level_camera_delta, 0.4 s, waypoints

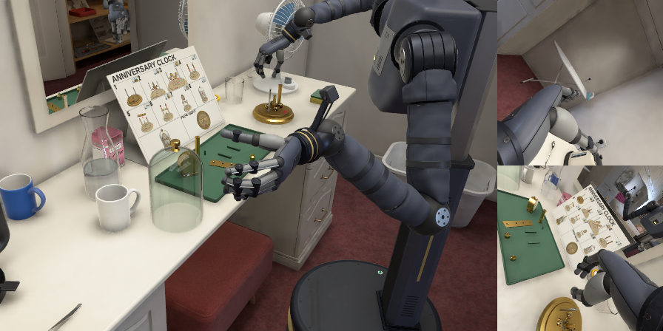R 99 555 1589, -5 100 1, -98 -5 -21, 25, tips 15 27 124, 24 66 125, 6 67 125, -10 41 66, -21 39 60. L -12 372 671, -99 -12 -11, -10 -10 99, 96, tips 15 12 123, 21 -106 124, 4 -106 125, -13 -107 122, -28 -104 102. Camera 762, 3 51 86, 100 -5 0

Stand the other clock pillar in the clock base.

R409509379500497498499t500500500i500500500m500501500r500500500l500500500 L500500500
